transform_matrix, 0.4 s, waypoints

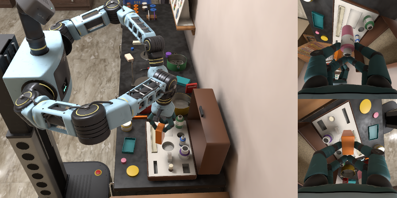R 511 -176 203, 0 1 -100, -92 38 0, 20, tips 19 -17 130, 19 19 130, -19 6 127, -19 -6 127. L 515 -30 224, 12 -48 -87, 96 26 -2, 25, tips 18 21 131, 19 -20 130, -19 -6 126, -19 6 126. Base. Camera 427 -906 1013, 3 74 -68, 100 -4 0
right matrix: -0.380 -0.925 0.000 0.511 -0.925 0.380 0.005 -0.176 -0.005 0.002 -1.000 0.203; gripper: 0.020; thumb: 0.019 -0.017 0.130; index: 0.019 0.019 0.130; middle: -0.019 0.006 0.127; ring: -0.019 -0.006 0.127
left matrix: -0.239 0.964 0.116 0.515 0.836 0.265 -0.480 -0.030 -0.494 -0.018 -0.869 0.224; gripper: 0.025; thumb: 0.018 0.021 0.131; index: 0.019 -0.020 0.130; middle: -0.019 -0.006 0.126; ring: -0.019 0.006 0.126
base: 0.000 0.000 0.000

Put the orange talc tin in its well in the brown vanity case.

right matrix: -0.380 -0.925 0.000 0.511 -0.925 0.380 0.003 -0.175 -0.002 0.001 -1.000 0.203; gripper: 0.005; thumb: 0.019 -0.002 0.125; index: 0.019 -0.005 0.120; middle: -0.019 -0.004 0.122; ring: -0.019 0.004 0.122
left matrix: -0.239 0.964 0.116 0.515 0.835 0.265 -0.483 -0.029 -0.496 -0.018 -0.868 0.224; gripper: 0.010; thumb: 0.018 0.006 0.126; index: 0.019 0.004 0.120; middle: -0.019 0.001 0.122; ring: -0.019 -0.002 0.122
base: 0.006 -0.062 -0.002
